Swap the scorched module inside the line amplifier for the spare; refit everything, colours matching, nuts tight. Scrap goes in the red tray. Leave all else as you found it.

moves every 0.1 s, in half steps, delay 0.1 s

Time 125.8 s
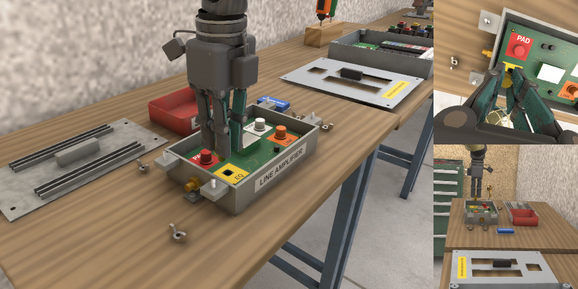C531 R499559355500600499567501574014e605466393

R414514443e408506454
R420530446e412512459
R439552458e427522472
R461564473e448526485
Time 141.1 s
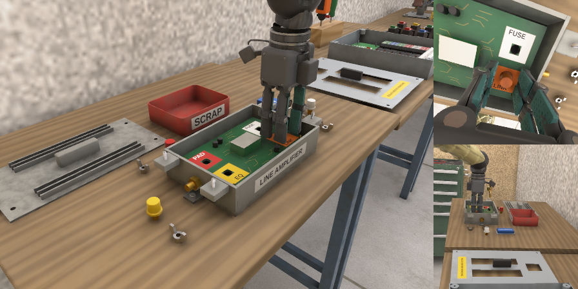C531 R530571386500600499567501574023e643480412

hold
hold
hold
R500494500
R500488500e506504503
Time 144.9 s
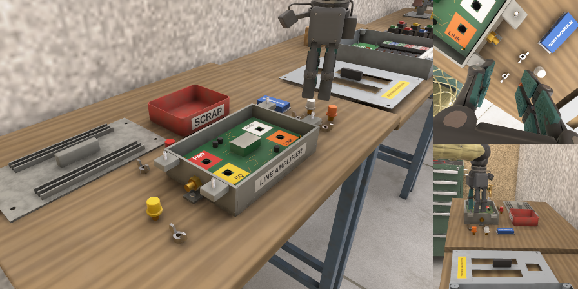C531 R546559403500600500518500598047e661492419

R415502432499424501500e405472492
R413500430500424503500e404478491
R413500430500424503500e403482487
R419500434499428501500e407488485
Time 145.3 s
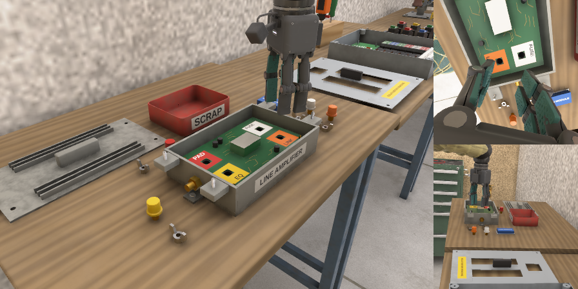C531 R527559388500600500461500592047e640487416

R433504445499440501500e421496489
R450506461500456503500e445502494
R474506478500474503500
R490504493
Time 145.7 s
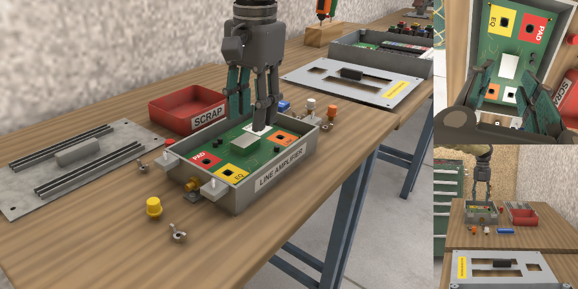C531 R514560377500600499427500569047e626486414

R497500500500498500500
hold
hold
R501500499
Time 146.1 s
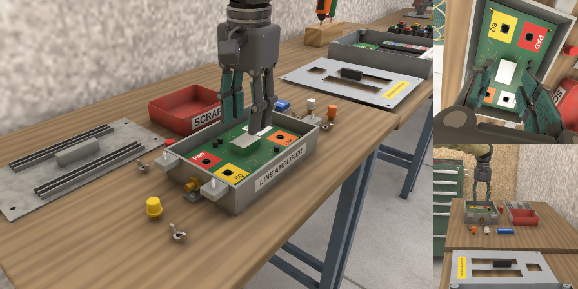C531 R513560377500600499426500567047e626486414

hold
hold
R500516500
R500532500
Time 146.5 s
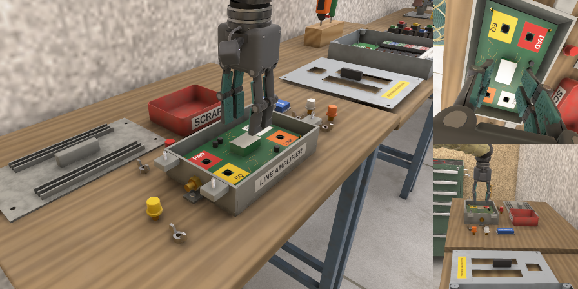C531 R513561377500600499426500567047e626486415

R500538500
R500536500
R501526499
R500518497
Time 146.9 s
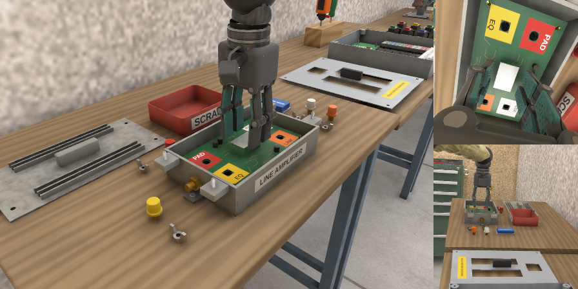C531 R513569377500600499426501567047e625488415

R501510499
R500506500
Re501508504
hold
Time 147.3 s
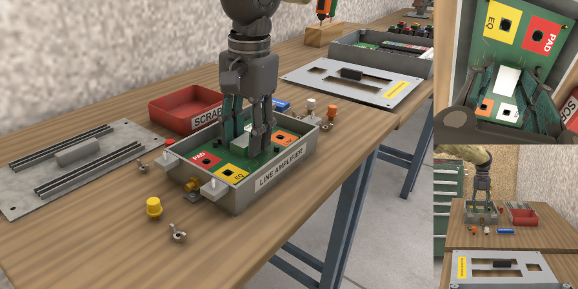C531 R513571377500600499426500567047e624489416

hold
R500498497500500500460
R500498497500500500460
R500500500500500500460
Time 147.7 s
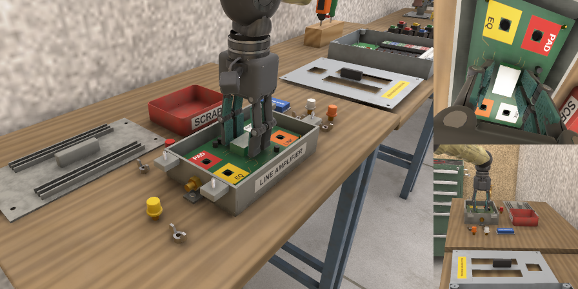C531 R513571377500600499426500567045e625490416

R500500500500500500468
hold
hold
R500488500
R501472499
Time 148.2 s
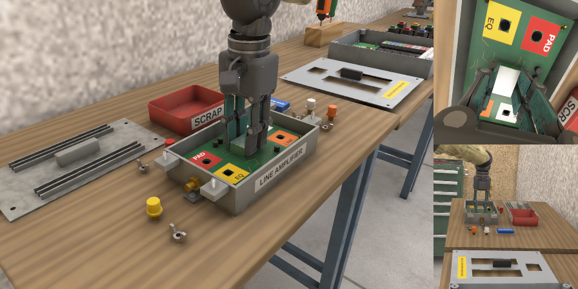C531 R513571377500600499426500567032e625489416

R500450497
R497438497500502500500e507480490
R488446487500510500500e495480488
R477468475500520500500
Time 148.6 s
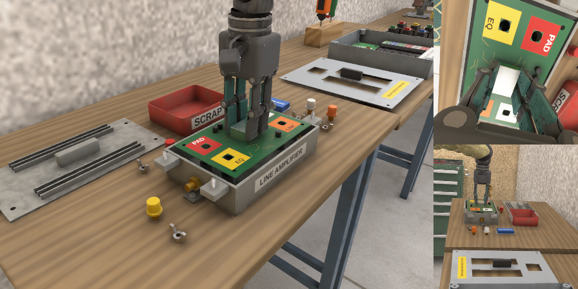C531 R513561377500600499426500568032e626486414

R459488453500536500500
R441496434500552500500e429462456
R432496424500560500500e417460446
R429498421500564500500e416458439
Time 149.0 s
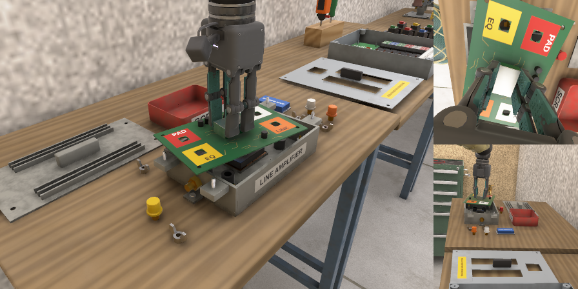C531 R503557365500600499452501588032e611477404

R429498421501564501500e416460433
R426500418501566501500e416462428
R428500420499566501500e421466424
R426498421499566501500e422470419
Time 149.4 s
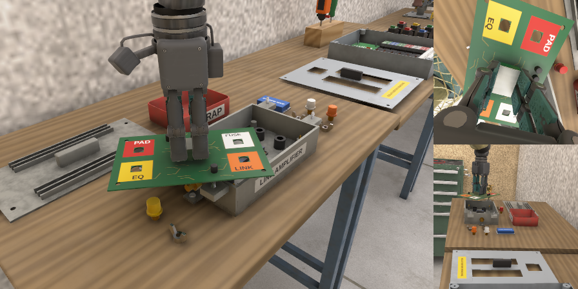C531 R487558348501600499500501600032e592469389

R426502421501564501500e422474417
R429510421501564501500e424480415
R435528427500560503500e429492421
R443546439499552501500e433504431
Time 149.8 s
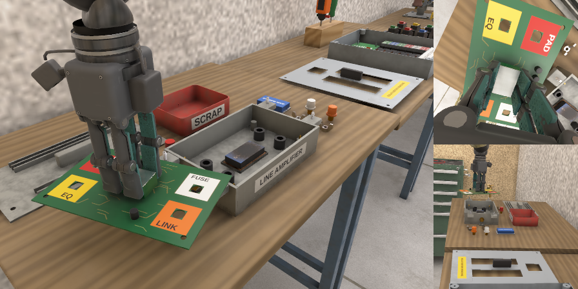C531 R471559330501600499548500588032e575465370

R460562458499536501500e445514453
R478570477499520501500e460520477
R493562493e473520495
R500546500501502501500e486516502
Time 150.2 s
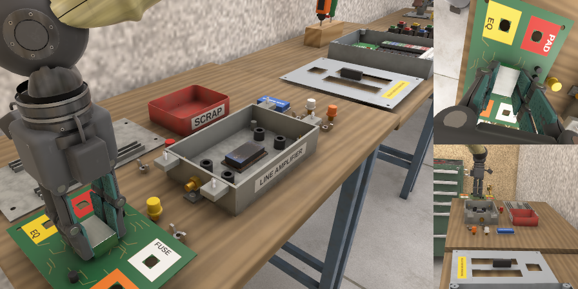C531 R463573322501600499567501574032e565468363

R500526500e491510503
R500510500500500500515e497504500
hold
hold
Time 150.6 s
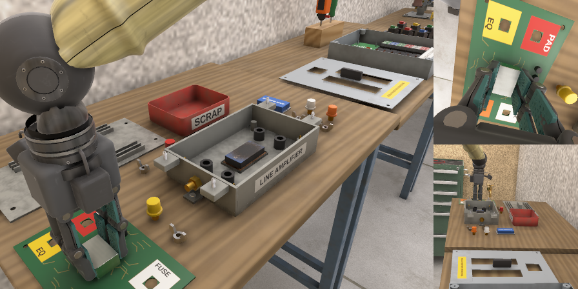C531 R463578322500600499567501574045e564470363

R501500499
hold
R500500500
hold
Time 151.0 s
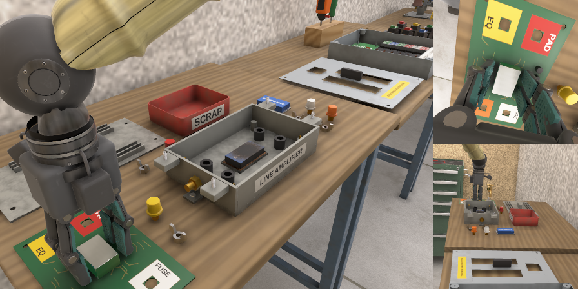C531 R463578322500600499567501574047e564470363

hold
R500484500
R501466501
R508442506500494500500e524482508
R518426516500484500500e537480523
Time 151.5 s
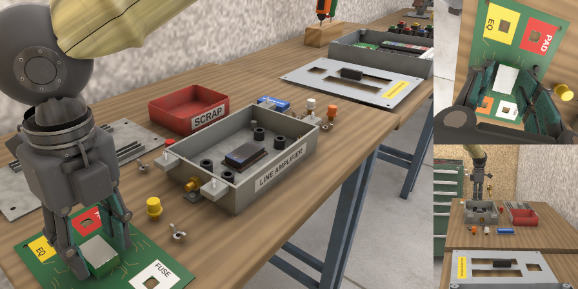C531 R464573322500600499567501574047e567467364

R535430541500468500500e556484546
R557444564500450500508e571494570
R572470577500436500500e579508588
R578490586500430500500e583522595
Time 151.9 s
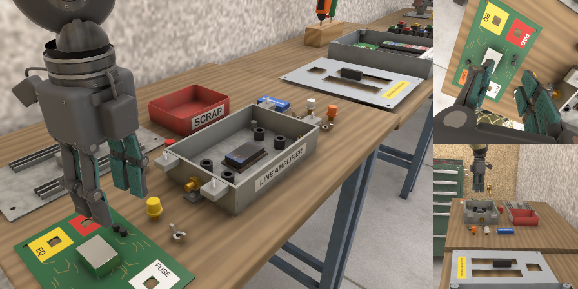C531 R473559333499600499542501591050e582466378

R579500588500428497500e584532593
R580500586500426497500e585536588
R582500588501426499500e590540585
R582502588500428500500e593544580
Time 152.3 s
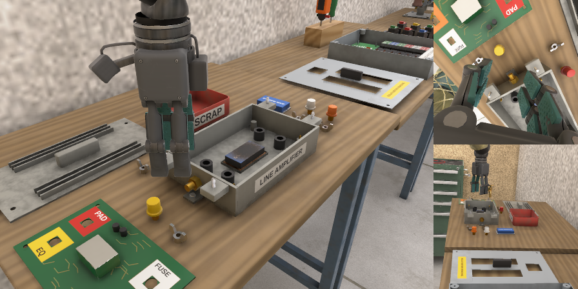C531 R491559352499600499488501599055e602473398

R580508589501426499500e594548574
R578514586501428499500e588552565
R565526570500440497500e573550552
R549532553500456497500e554542537
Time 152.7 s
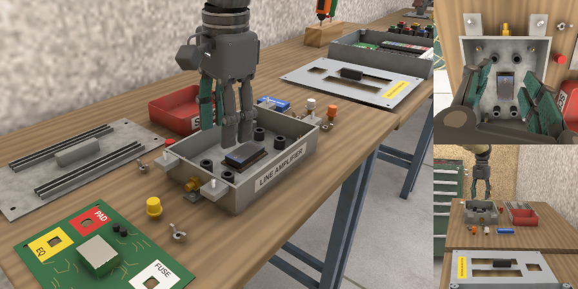C531 R506560369499600499443500582055e618481410

R526524528501474499500
R510510510
hold
R500500500500500500500
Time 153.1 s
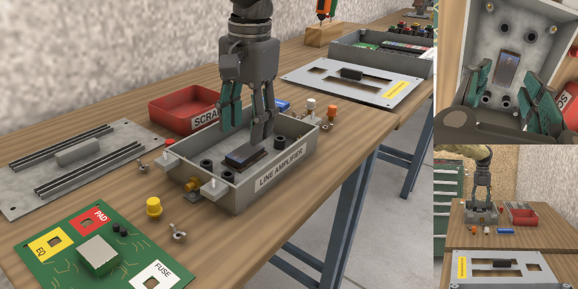C531 R513565377499600499426500567055e626488415

R500500500
hold
R500502497
R500516497
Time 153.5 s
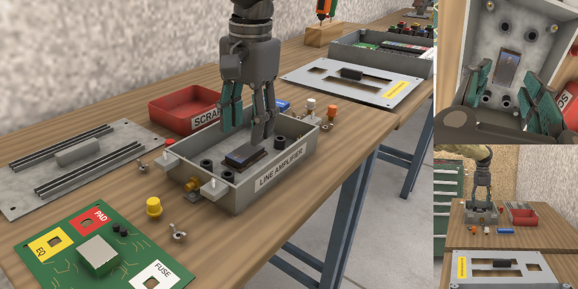C531 R513565377499600499426500567055e626488415

R500530500
R500538500
R500536500
R499526499e493514507
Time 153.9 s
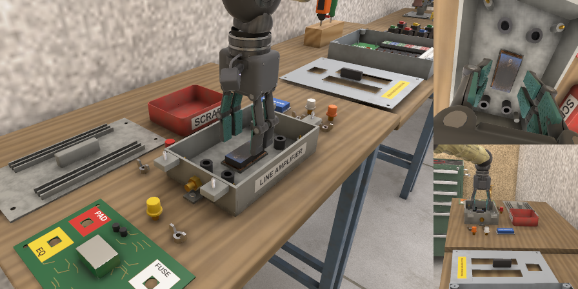C531 R514572377500600499426500567055e625490416

R499518499
R500510500
R501504499
hold
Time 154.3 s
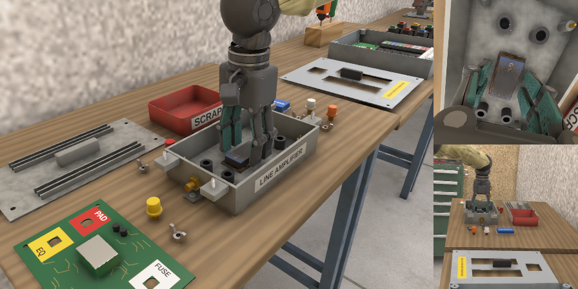C531 R513575377499600499426500567055e624491417

R499500499
R500500500500500500460
R500500500500500500460
R500498500500500500460
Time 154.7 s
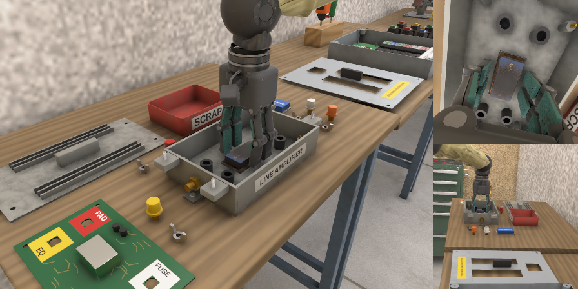C531 R513576377499600499426500567039e624491417

R499500499500500500490
R499498499500500500490
R500498497500500500490
hold
hold
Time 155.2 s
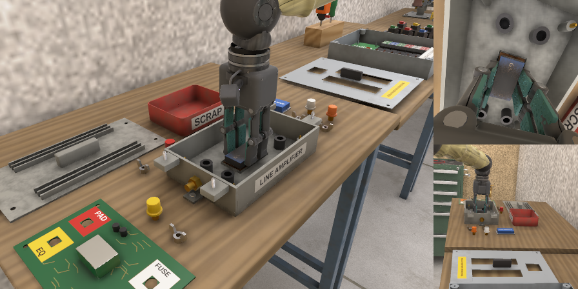C531 R513576377499600499426500567035e624491417

R500500500
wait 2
R499488499
R500472500
R494452508500510500500
R485438522500522500500e503480489
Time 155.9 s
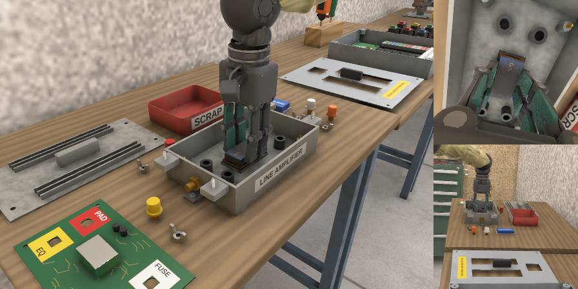C531 R513572377499600499427500568035e625489416

R472444543501544499500e493482487
R460460565501564499500e481482485
R449480580500578500500e472484485
R445494584500584500500e462488483
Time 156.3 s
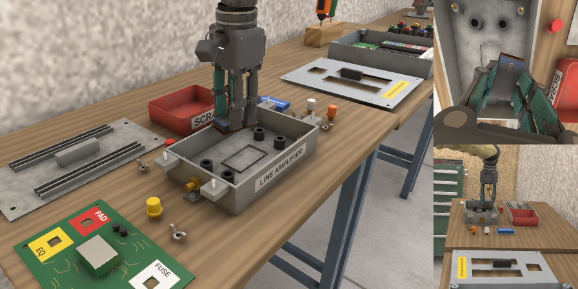C531 R506561389500600499458501591035e621485413

R443500589500586500500e457492483
R445500587503588500500e454492483
R446500589503588500500e450494481
R448502584503582500500e447500481
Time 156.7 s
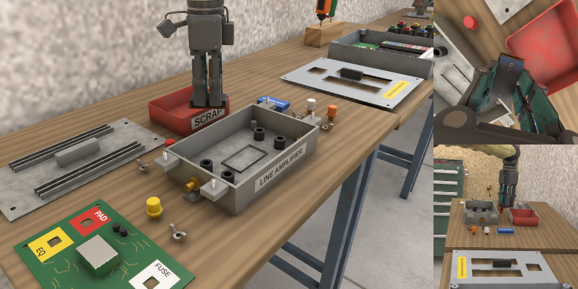C531 R494561408500600498524502597035e611484409

R457506568503566500500e455504484
R469510548503548500500e465506489
R484508526501528501500
R493504510501512501500
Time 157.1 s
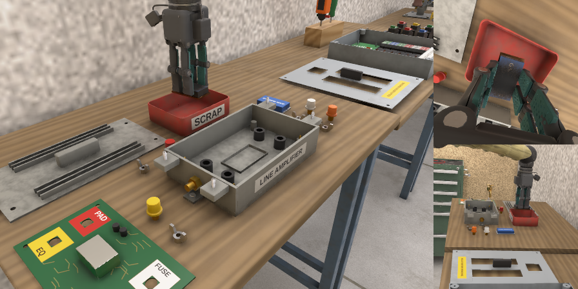C531 R485562422500600498564501577035e603485407

hold
hold
R501510499
R501522499
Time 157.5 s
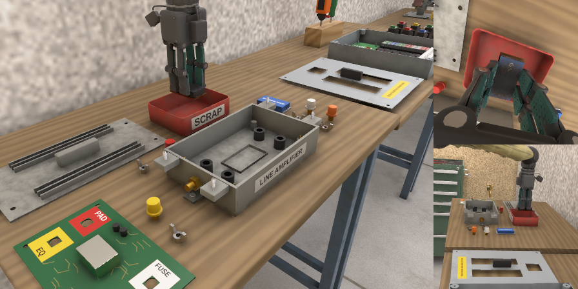C531 R485563422499600499566501575035e602485407

R500538500
R499552499
R500552497
R501542499e497520511
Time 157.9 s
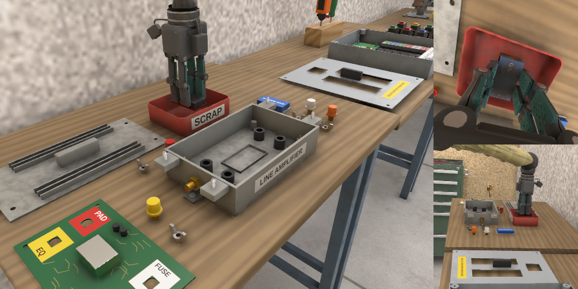C531 R485571422500600499566501575035e601487407

R500524500
R500510500500500500519
R500504497
hold
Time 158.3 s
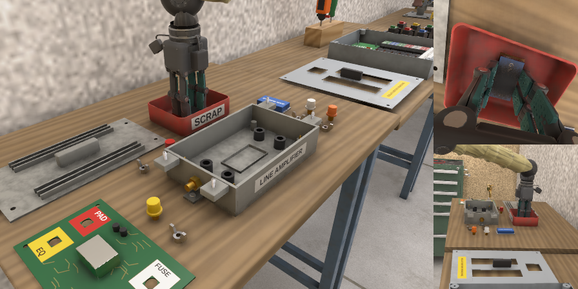C531 R485577422499600499566501575040e601490409

hold
hold
hold
R499484499
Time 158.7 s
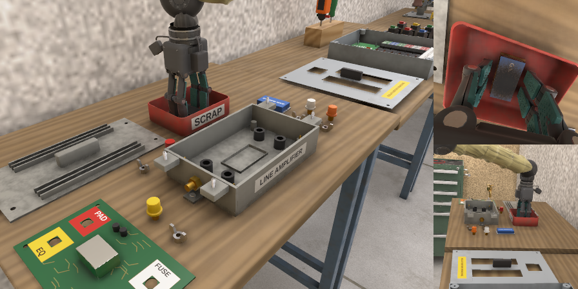C531 R485577422500600499566501575055e601490409

R503468500
R518450502
R538442508
R569454518500502500500e573482517
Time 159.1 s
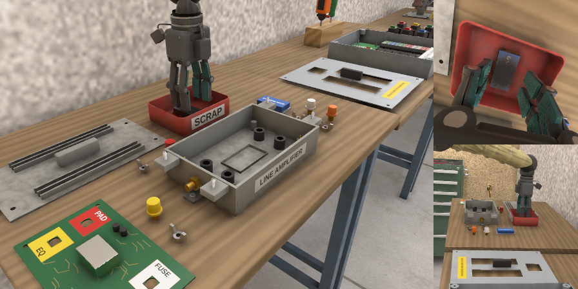C531 R489568423500600499566501575055e606486408

R595478526500504500500e597492527
R608494531e608498528
R609496529500502500500e610502524
R611498528499504499500e611508522
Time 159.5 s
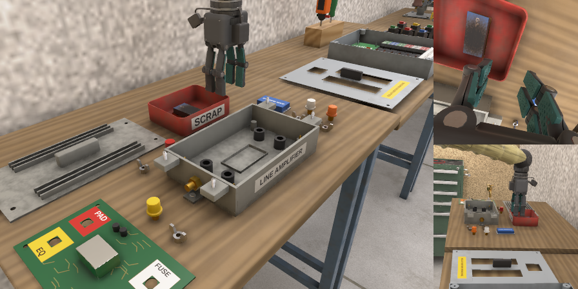C531 R511565429499600500567501574055e629485414

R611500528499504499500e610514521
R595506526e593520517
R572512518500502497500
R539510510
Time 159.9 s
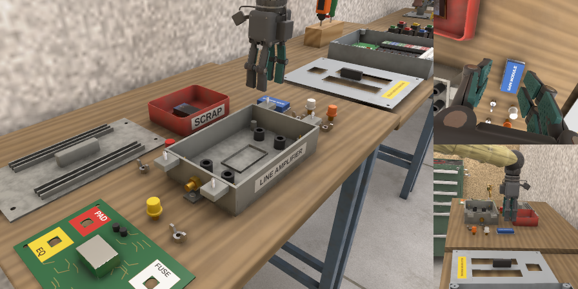C531 R532566435499600499569502572055e649489418

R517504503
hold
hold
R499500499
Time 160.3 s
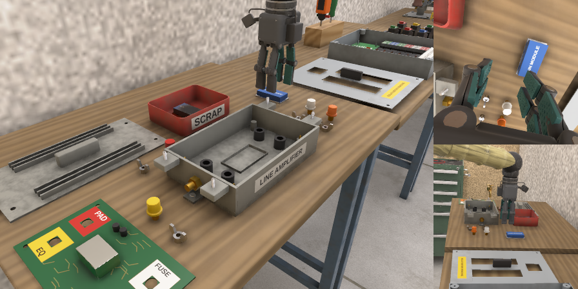C531 R534567435499600499569501572055e651489418

hold
hold
R505498514
R512498530
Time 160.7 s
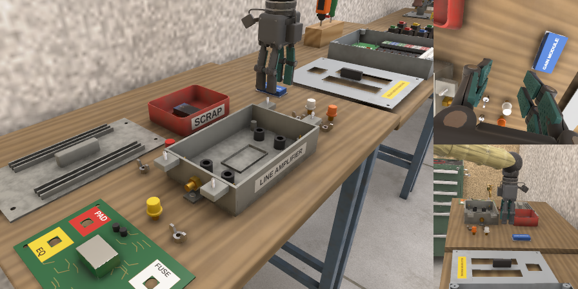C531 R534567437500600499569501572055e651489418

R517500544
R519500550e515518508
R516500537
R507500516
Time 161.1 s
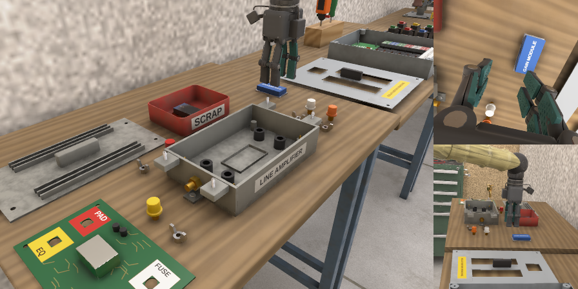C531 R538567446499600499569501572055e653491419

R500498503
hold
hold
hold
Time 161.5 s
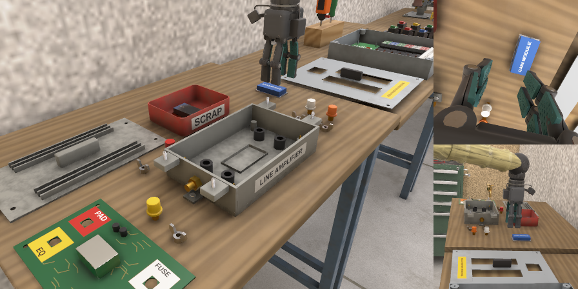C531 R538567447500600499569501572055e654492419

R497502511
R493508525500498500500
R492524541500496500500
R491538549500496500500
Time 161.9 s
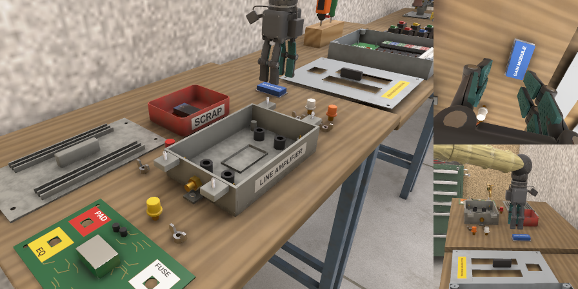C531 R537570452500600499568501573055e651493420

R493542539501496501500
R496536520
R500522506e498514507
R500508500
